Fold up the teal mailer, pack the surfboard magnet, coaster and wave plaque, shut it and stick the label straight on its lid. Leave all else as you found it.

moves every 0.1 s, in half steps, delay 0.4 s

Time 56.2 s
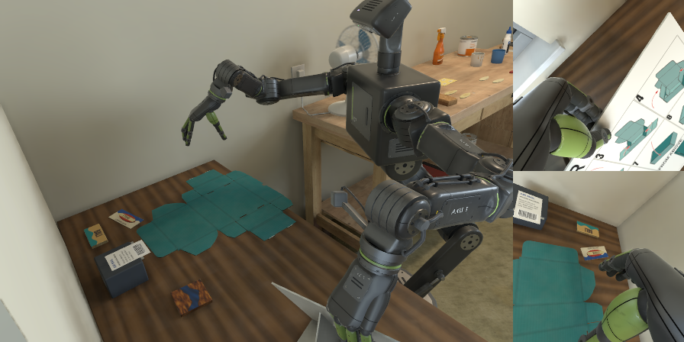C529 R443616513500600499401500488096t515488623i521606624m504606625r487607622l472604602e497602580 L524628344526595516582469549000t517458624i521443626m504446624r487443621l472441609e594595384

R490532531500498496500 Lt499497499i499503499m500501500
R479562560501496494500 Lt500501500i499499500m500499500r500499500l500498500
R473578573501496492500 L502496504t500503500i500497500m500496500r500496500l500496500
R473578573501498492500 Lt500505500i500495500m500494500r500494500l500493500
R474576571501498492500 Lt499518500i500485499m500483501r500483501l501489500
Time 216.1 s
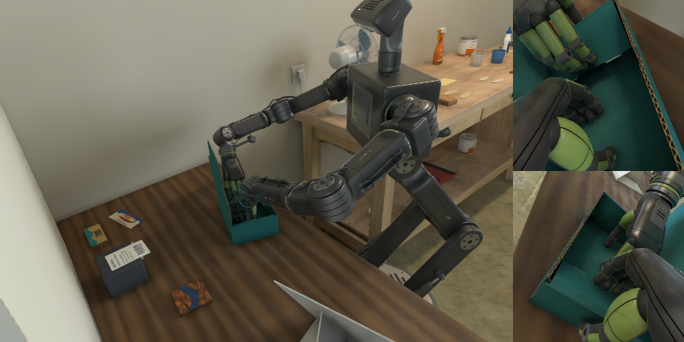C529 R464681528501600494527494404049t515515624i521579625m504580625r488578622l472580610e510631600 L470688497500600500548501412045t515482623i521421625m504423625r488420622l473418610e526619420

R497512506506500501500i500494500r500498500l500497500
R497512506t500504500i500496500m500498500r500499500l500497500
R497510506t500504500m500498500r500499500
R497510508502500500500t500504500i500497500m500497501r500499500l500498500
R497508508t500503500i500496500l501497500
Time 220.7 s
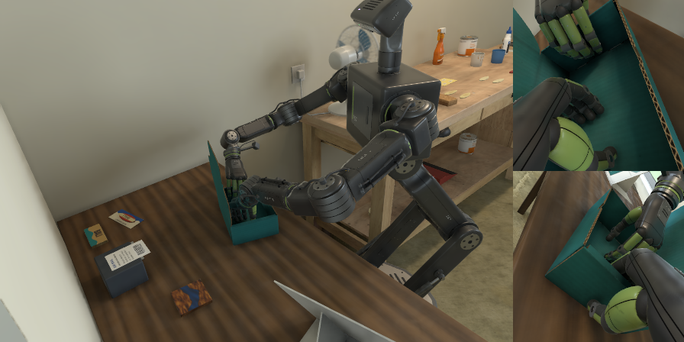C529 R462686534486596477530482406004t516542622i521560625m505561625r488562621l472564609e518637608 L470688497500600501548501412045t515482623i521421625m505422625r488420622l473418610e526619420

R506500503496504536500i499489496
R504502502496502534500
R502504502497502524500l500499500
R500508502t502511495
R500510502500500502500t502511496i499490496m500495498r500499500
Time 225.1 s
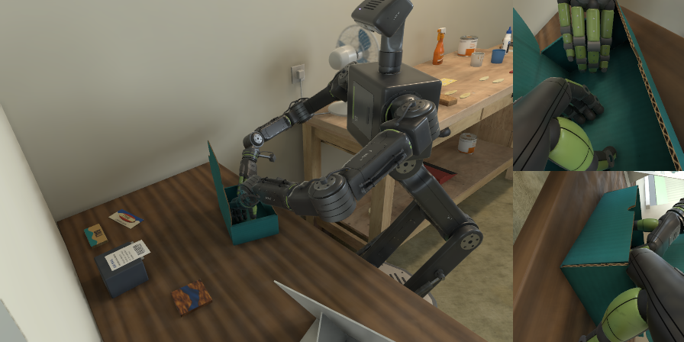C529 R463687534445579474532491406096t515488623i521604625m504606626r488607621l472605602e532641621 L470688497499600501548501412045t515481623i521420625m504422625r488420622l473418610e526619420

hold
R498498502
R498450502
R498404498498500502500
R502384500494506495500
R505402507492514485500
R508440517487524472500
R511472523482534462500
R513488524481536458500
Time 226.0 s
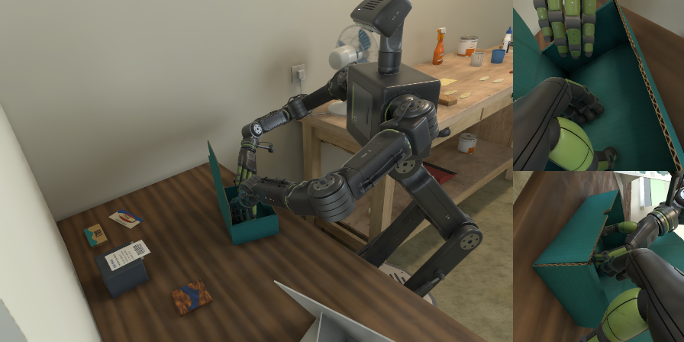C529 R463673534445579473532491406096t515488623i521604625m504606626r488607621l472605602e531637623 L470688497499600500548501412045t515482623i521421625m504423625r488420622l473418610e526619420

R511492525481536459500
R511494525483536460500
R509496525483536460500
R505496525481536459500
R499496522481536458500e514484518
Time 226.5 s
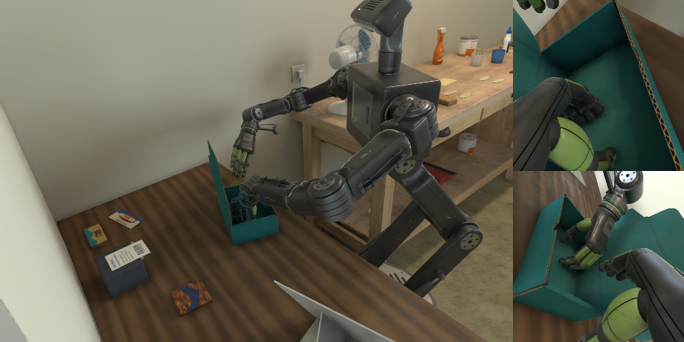C529 R467661540464589474500472404096t515488623i521604625m504606626r488607621l472605602e533631629 L470688497499600500548501412045t515482623i521421625m504423625r488420622l473418610e526619420

R492496519481536458500
R482496520483536460500
R474496517483538460500
R468496516481538459500
R466498514481536459500
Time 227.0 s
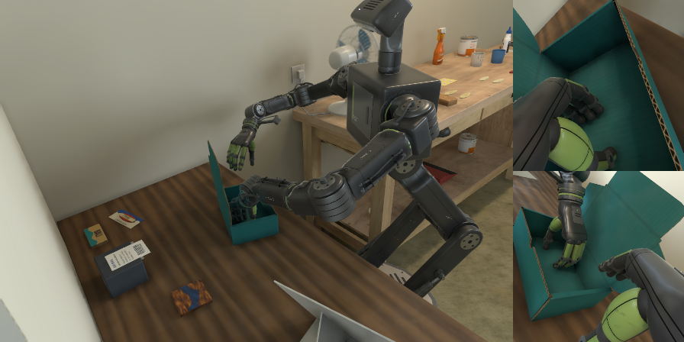C529 R470660547490593465457464417096t515488623i521604625m504606626r488607621l472605602e538628634 L470688497499600500548501412045t515482623i521421625m504423625r488420622l473418610e526619420

R466498514481536459500
R464498514483536460500
R458498511483536460500
R445498504483534460500
R436498497486528468500
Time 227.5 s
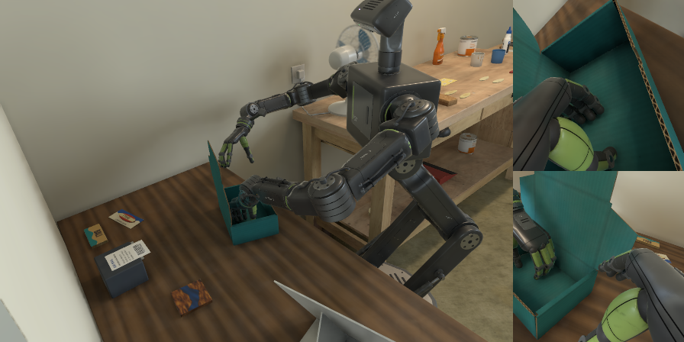C529 R462659552511584447418478448096t515488623i521604625m504606626r488607621l472605602e537627634 L470688497499600500548501412045t515482623i521421625m504423625r488420622l473418610e526619420

R439498487494514483500
R453500485498504496500
R475500489
hold
hold
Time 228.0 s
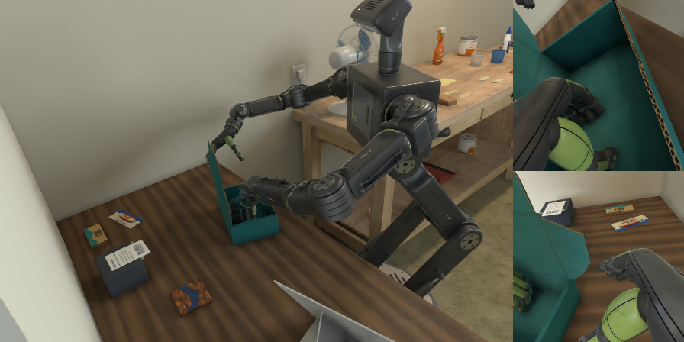C529 R450658552520571432404500472096t515488623i521604625m504606626r488607621l472605602e531628630 L470688497499600500548501412045t515482623i521421625m504423625r488420622l473418610e526619420

R508498467
R517498438e491498493
R534498452
R546498487
R559500499
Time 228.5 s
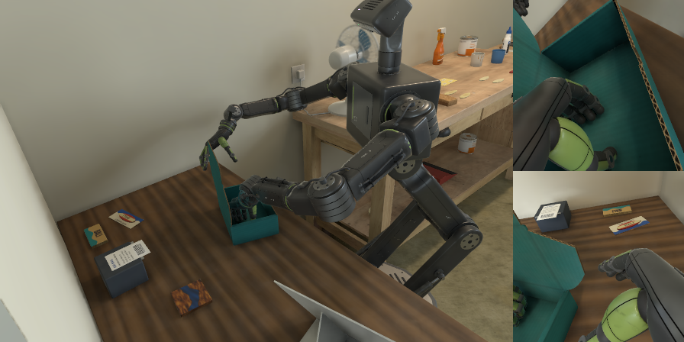C529 R445658550519571432404500473096t515488623i521604625m504606626r488607621l472605602e526629625 L470688497499600500548501412045t515482623i521421625m504423625r488420622l473418610e526619420

R564500489
R560500473
R551500456
R539502438
R522502428i503499501
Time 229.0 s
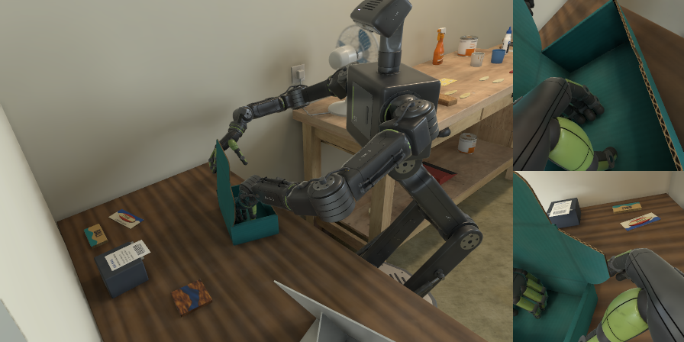C529 R457658543519571432404500473096t515488623i521606624m504606626r488607621l472605602e530628629 L470688497500600500548501412045t515482623i521421625m505423625r488420622l473418610e526619420

R501502426
R484500432i503498501
R470500446
R464500460i502500500
R467500474502500500500
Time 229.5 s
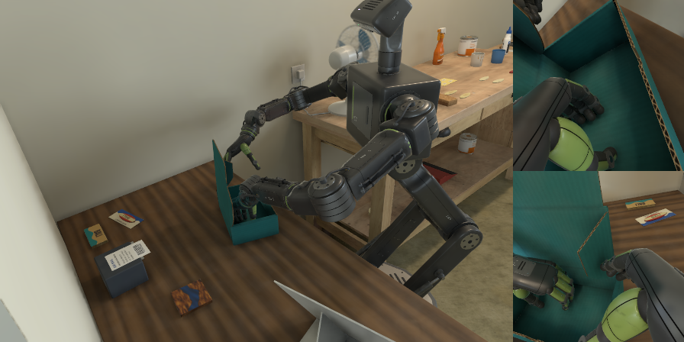C529 R467658528519570431404500473096t515488623i520606624m504606626r488607621l472605602e530631627 L470688497499600500548501412045t515482623i521421625m504423625r488420622l473418610e526619420

R474500483i500501499
R485500490m501502499
Ri499503499m501503499
Rm501504499
hold
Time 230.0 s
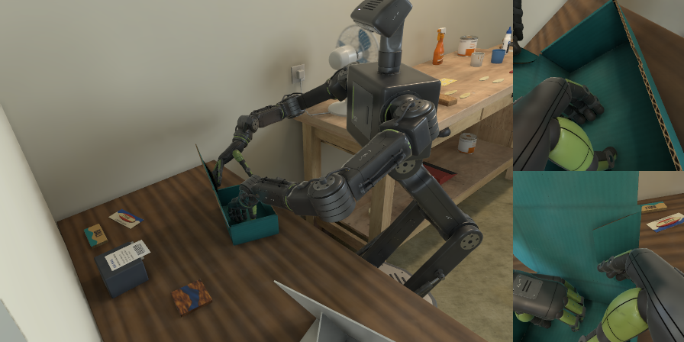C529 R460658519519571432404500473096t515488623i523603625m503604626r488607621l472605602e523634618 L470688497499600500548501412045t515482623i521421625m504423625r488420622l473418610e526619420

R502500504m501505499
R526500537m502505499
R550494574m501505499e556472575
R535476595m500502500
R505450593m499499500
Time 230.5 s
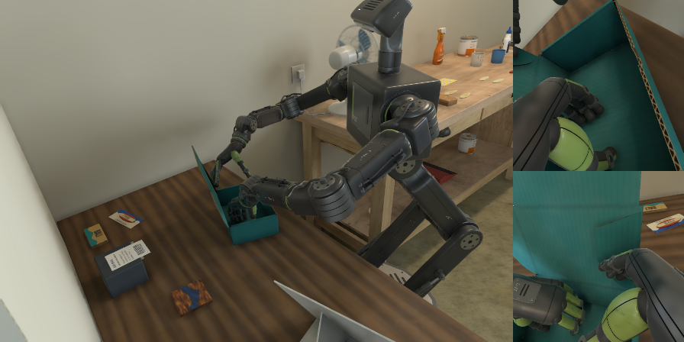C529 R460658518519571432404500473096t515488623i522605624m503604626r488607621l472605602e522634617 L470688497499600500548501412045t515482623i521421625m504423625r488420622l473418610e526619420

R493418562m499498500
R495394524500500502500
R499396494505504513500
R499416478509510527500
R498448468514514540500
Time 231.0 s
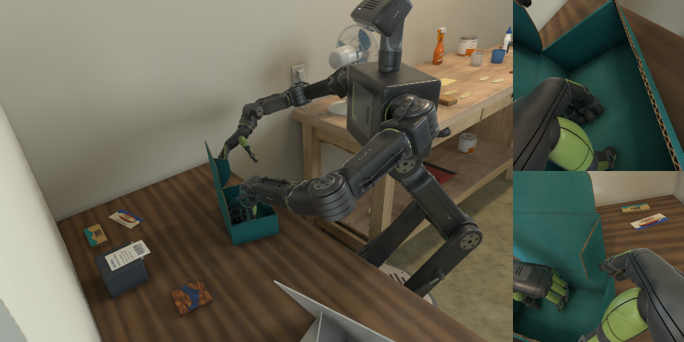C529 R465651539519571432404500473096t515488623i521605624m504608625r488607621l472605602e532626631 L470688497499600500548501412045t515482623i521421625m504423625r488420622l473418610e526618420

R496476461517518548500
R495490457516518552500
R495492457516518552500
R493494457516518552500
R493494457516518554500
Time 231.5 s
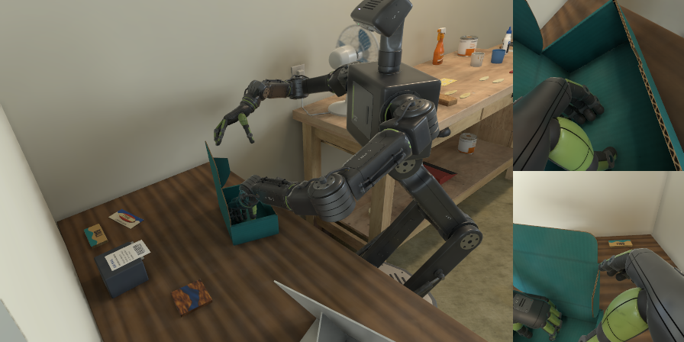C529 R464629535491578439405475482096t515488623i521605624m504607625r488607621l472605602e529620632 L470688497499600500548501412045t515482623i521421625m504423625r488420622l473418610e526618420

R493496457516520554500
R493494457516520554500e489562436
R491496459518518554500
R483498458516518552500
R461502457512518550500
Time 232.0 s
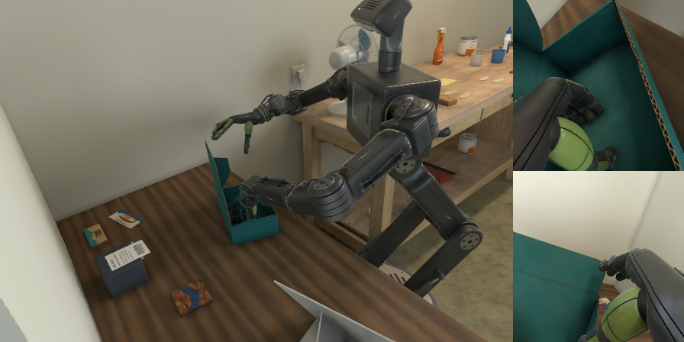C529 R461627524444569455426434491096t515488623i521605624m504607625r488607621l472605602e525636619 L470688497499600500548501412045t515482623i521421625m504423625r488420622l473418610e526618420

R441508457509514543500e491530439
R437512467505506529500
R446508482500502514500
R468504494499500506500
R490502499
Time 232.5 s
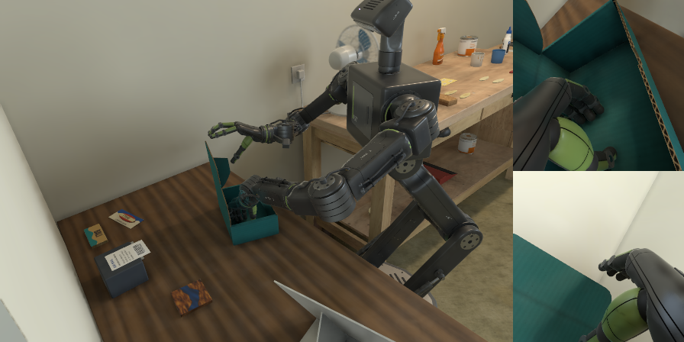C529 R455626515414543472458410491096t515488623i522605624m504607625r488607621l472605602e524647604 L470688497499600500548501412045t515482623i521421625m504422625r488420622l473418610e526619420

hold
R498500500
R498504500
R498524500500502500500
R500546502
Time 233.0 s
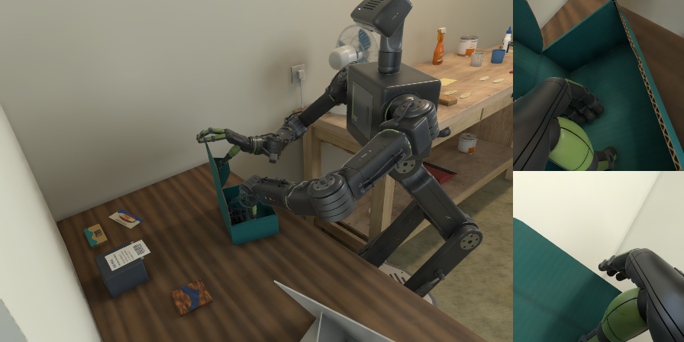C529 R446628511410534474467406490096t515488623i522605624m504607625r488607621l472605602e522649597 L470688497499600501548501412045t515482623i521421625m504422625r488420622l473418610e526618420

R508542503
R515532506e513510508
R521532507500502498500i499492503e515508512
R525534507i499488505
R525538507503500494500i499484507
R525544509505500491500i499481508r500498501l499502499
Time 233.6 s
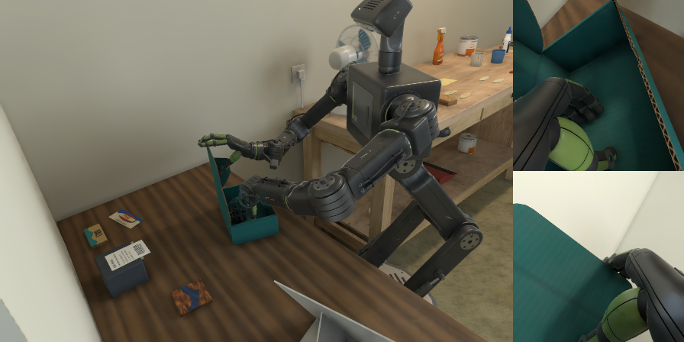C529 R446633511409533475468406491096t515488623i522612621m504607625r488607621l472605602e525652597 L470688497499600501548501412045t515482623i521421625m504422625r488420622l473418610e526618420

R527546509506500483500i499478508r500496502
R529548509507500475500i499474509r500494502 L509540491
R533550510509500473500i499473509l501497502
R537538510507500477500i500486503r500499500l501497502e514502518 L509540491
R529544507507500477500i500497501r500501500e510500515
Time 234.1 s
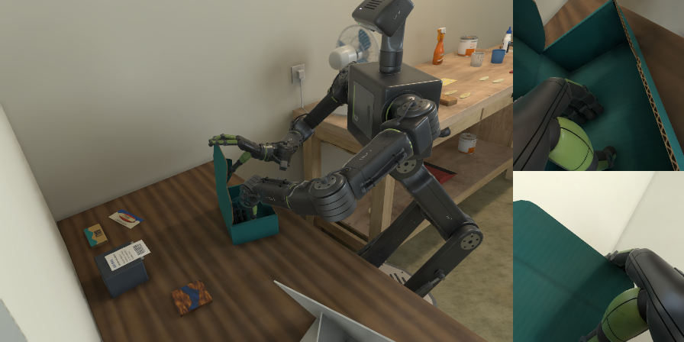C529 R455635514409532475469405492096t515488623i521619618m504607625r487611620l472606601e529654600 L470688497499600500548501412045t515481623i521420625m504422625r488420622l473418610e526619420

R516552504507500475500i501500500r500502500
R498556500507500473500i501501500 L509538491
R482560496509500473500i501496501
R467560492509500477500i501491503m500497501
R459546491506500483500m500494502
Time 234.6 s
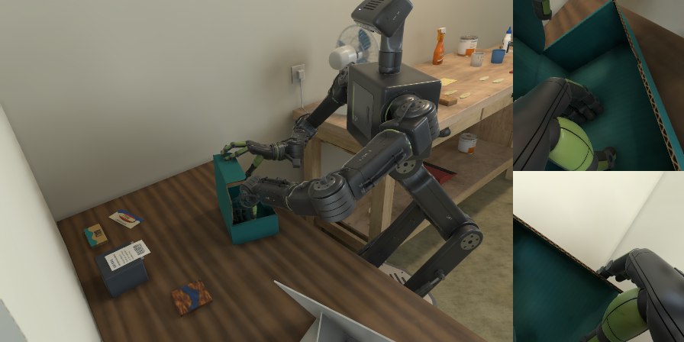C529 R465645516417551477451414487096t515488623i520595627m504607625r487606622l472604602e534655605 L470688497499600500548501412045t515481623i521421625m504422625r488420622l473418610e526619420

R470522495l500501500
R488508499i500504499m500495501
Ri500508497m500495501
Ri500509497m500495501
Rt500505501i500500499m500491500r500494500l500496502 Lt500504501m500498500
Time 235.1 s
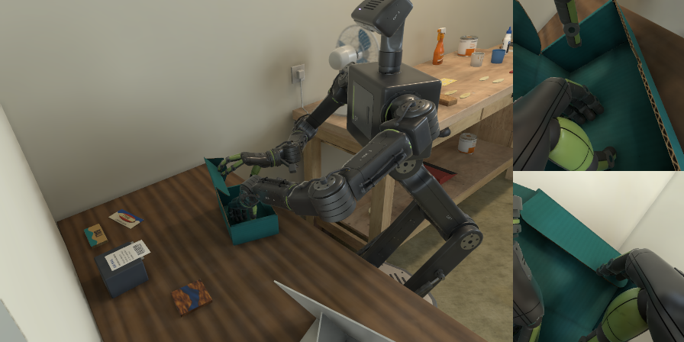C529 R460658515427566480436425482096t515488623i521596627m504609625r487607622l472604602e532655603 L470688497499600501548501412045t515482623i521421625m504422625r488420622l473418610e526619420

Rt500512501i500494499m500487500r500488500 Lt500510502i500493501m499492501r500493501l499494499
Rt500508501l500495502 Lt500520502i500482501m500483501r500483501l499484496
Rt500506500i500501498r500496500l499497501 Lt500528500i500477500m500479500r500479500l500481494
Rt500502500i500503499r500498500 Lt500531498i500472497m500479499r500484499
Ri500499500m500501500 Lt501535495m500486499r500489499l500492496
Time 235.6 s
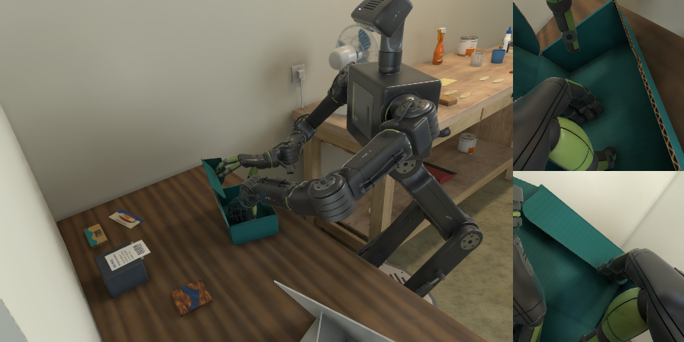C529 R460659515428566480436425482096t515489623i521600626m504605625r487606622l473602604e532655603 L470688497499600501548501412045t515482623i521421625m504422625r488420622l473418610e526619420

Lt502539492i500495499m500493500
Lm499496502
Lt500502500
Lt499494503i500502501m499502504
Lt499493503m499503504
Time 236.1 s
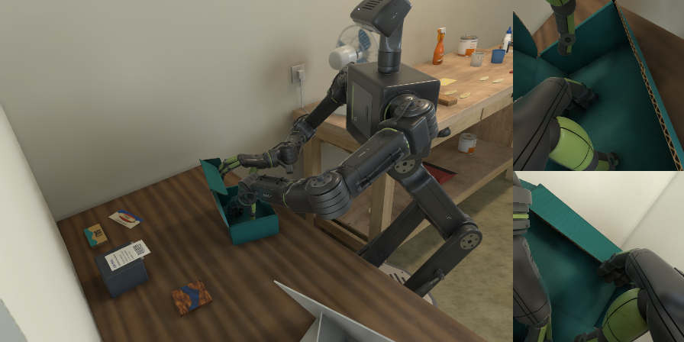C529 R459659516428567480436425482081t515499624i521597625m504593625r487595622l473592608e532655603 L469688498500600498548498412088t515499625i521394624m505397623r488396622l472398603e525618421

Rm500502501 Lt499492502
R502496500 Lt499492503m498504504
R527468507e497492512 Lt499491503m498505504
R554438516500500498500m501500500e498488520 L504524496m498506504
R564420520500500496500e492486515 L505484505493500493500t499491503
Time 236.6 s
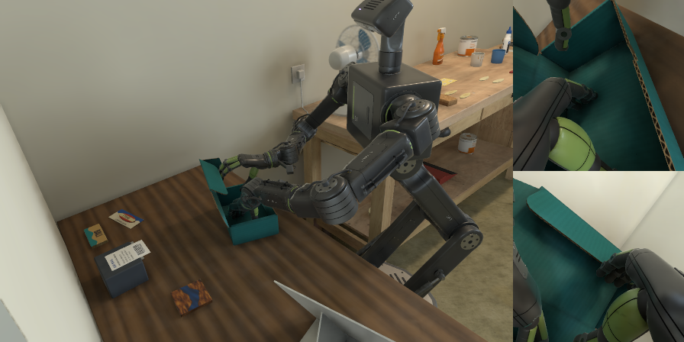C529 R460659515428566480436425482080t515499624i521594625m504594625r487595622l473592608e532655603 L470689497498600502548503412096t516518621i521394624m505390624r488393622l472396602e527619419

R562418517503498490500e485482508 L505438513495500493500m498507503
R551446512512486483500e476468515 L500394516498492498500t500498501m500504500
R542480503519472476500 L509382505498482500500t500503499m501499498
R527510497523464472500 L543414477498472498500t500504499m501497498
R511526491525462473500 L570446448498464498500t501504499m501497498
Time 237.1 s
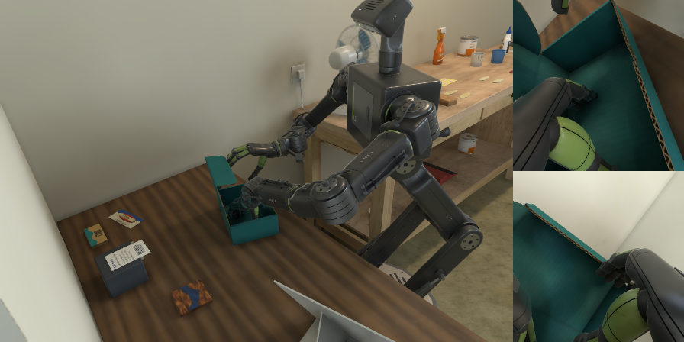C529 R471645518429568480434427482080t515499624i521594625m504595626r487595622l473592608e530652606 L471686497499600501548501412096t515509624i521395624m503395628r488393622l472396602e527616418

R501534488525460473500 L585474429500460498500
R497536488523460472500 L585486423502458498500
R497538488521460472500 L567492427511456495500
R497538488523460472500 L542492434519456494500
R497538488523460472500 L515492443529458491500
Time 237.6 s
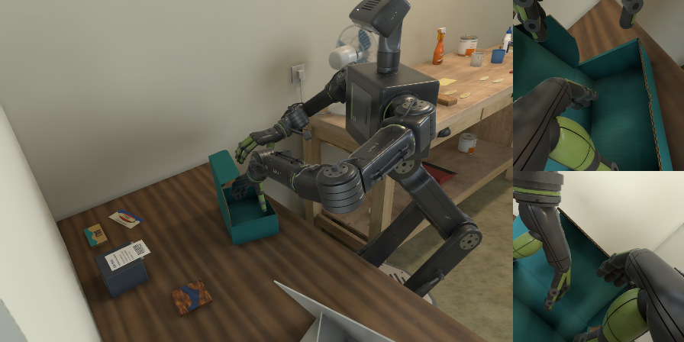C529 R478645518450584479429446454080t515499624i521594625m504595626r487595622l473592608e525642613 L478665493499600500564500423096t515511623i521394624m504394626r488393622l472395602e532606409

R498538486523460472500 L494492451535458492500
R494540483521460472500 L483494454537458492500
R486544480521458476500 L483494456537460492500
R471554470514456483500 L483494458537460494500
R462562463507458491500 L484496460537462494500
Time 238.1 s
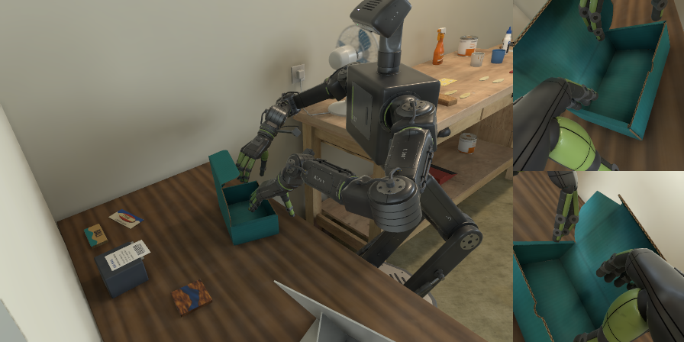C529 R478656515479597487444477420080t515499624i521594625m504595626r487595622l473592608e517629614 L493662475501599514589506455096t515512623i521394624m504394625r488393622l472395602e555606392

R471574474504472496500e484516448 L483496460539460494500
R485576490502488500500 L481494459537460494500
R496560500500496500500 L466494460535462494500e512498497
R500538504 L450494462531466494500
R500518504 L445496473521480496500
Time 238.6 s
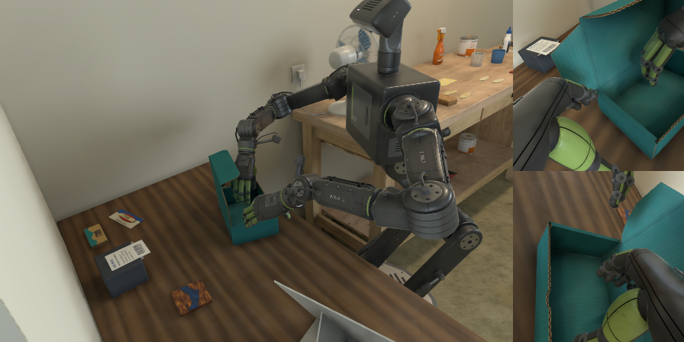C529 R473670508500600499477499403080t515499624i521594625m504595626r487595622l473592608e508627601 L487660464495588548599508494096t515512623i521394624m504394625r488393622l472395602e569607387

R502506502 L451498486
L470498495
hold
hold
hold
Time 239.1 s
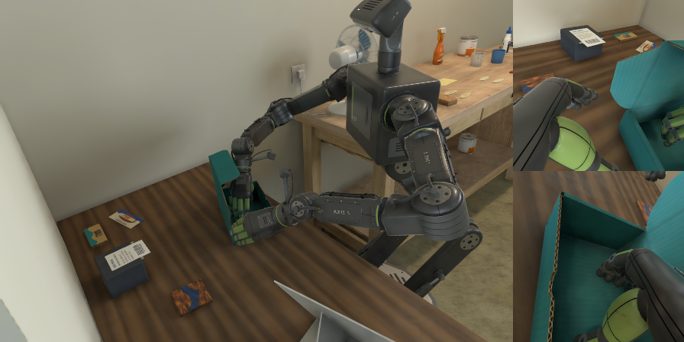C529 R471684506501600501483501401080t515499624i521594625m504595626r487595622l473592608e509631596 L476659455482571568596500526096t515512623i521395624m504394625r488393622l472395602e571608387

hold
hold
L502498504
R502498504 L501498506
hold
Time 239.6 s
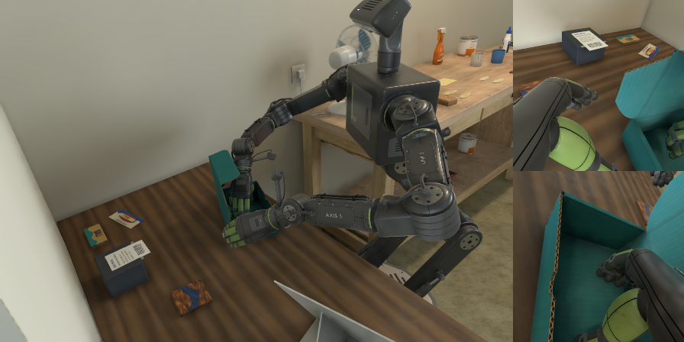C529 R471684506500600500483501401080t515499624i521594625m504595626r487595622l473592608e509631596 L472659454481570569596500526096t515512623i521395624m504394625r488393622l472395602e569608388

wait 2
R502506500
R502522500
R502530502
R502528504
R504524504m499500500
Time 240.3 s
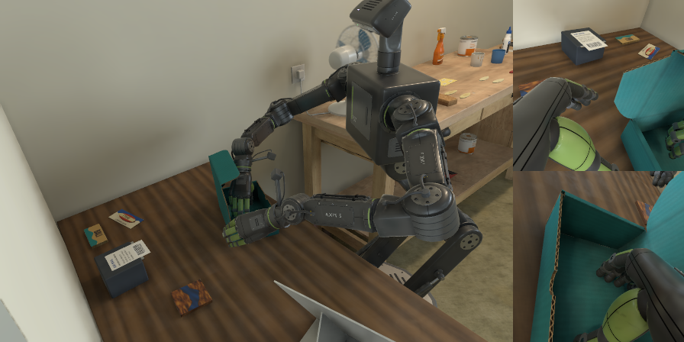C529 R471685506500600500483500401080t515499624i521594625m504595626r487595622l473592608e509631596 L472659454481570568596500526096t515512623i521395624m504394625r488393622l472395602e568609388

R504524504
R503524506504500498500
R503526508
Rt500502500m499503501
Rt500503501m499504502
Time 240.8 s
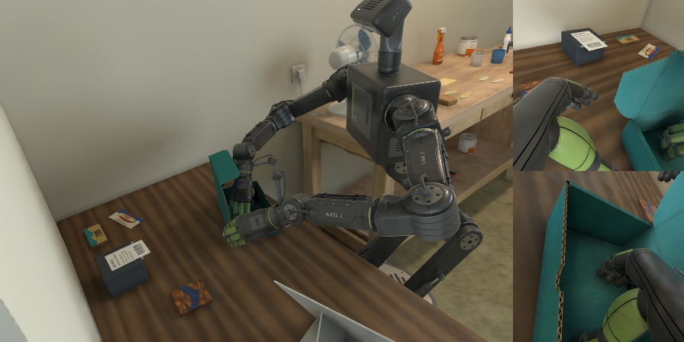C529 R471689505499600499483498401080t515498624i521594625m504592624r487595622l473592608e510634595 L473658454481570568596500526096t515512623i521395624m504394625r488393622l472395602e568609388

hold
Rm499505502
R503528508
Rt501504500 L498496520
Rm499506502 L496490554498498500500
Rm499507502 L505488565
Rt501505501 L527492547
Rm498508502 L544498533
Rt500505501 L550500536
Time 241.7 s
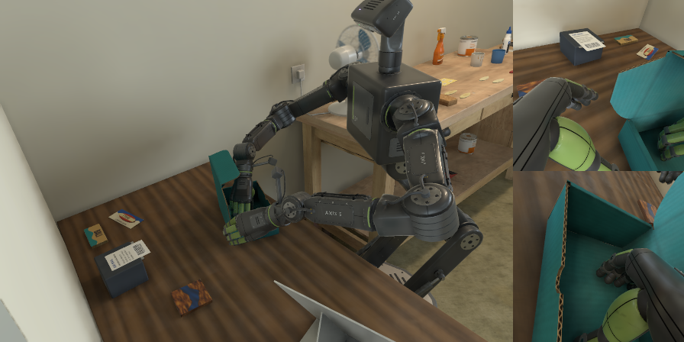C529 R471689505498600498483498401080t515498624i521594625m504592624r487595622l473592608e510634595 L472658459481571568596500527096t515512623i521395624m504394625r488393622l472395602e566611389

Rt500506501 L543500549
Rm498509502 L531500562
L512500570
Rm498510502 L491500575i502503501e444532530
L472500567i503504501e436526535
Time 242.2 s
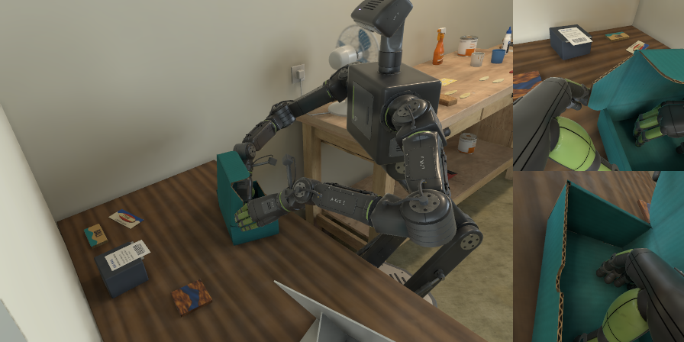C529 R471689505498600498483498401080t515498624i521594625m504592625r487595622l473592608e510634595 L482657469480571568596500528096t515512623i520393624m504394625r488393622l472395602e568613389

Rt501506500m498510502 L457500555i503504502
L449502540i503502501
L447500522
Rm498510502 L453500509
Rt501505501 L464500500i501498499
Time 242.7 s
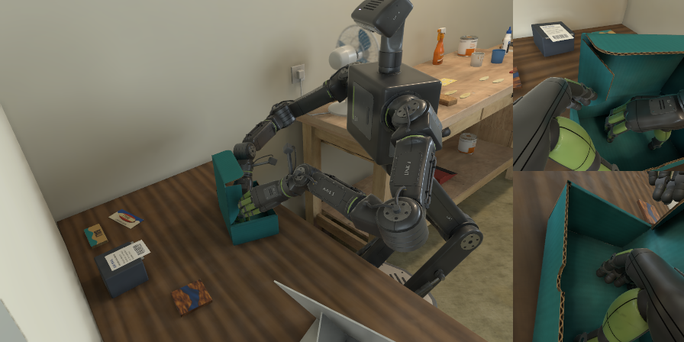C529 R471688506498600498483498401079t515499624i521594625m504593625r487595622l473592608e510634596 L481657486480571568596501528096t515512623i520395624m504394625r488393622l472395602e558621395

Rm498510501 L476500497i500498499
L486500496i499498499
hold
Li499499500m501497499
Rm497510501 Lm501496499
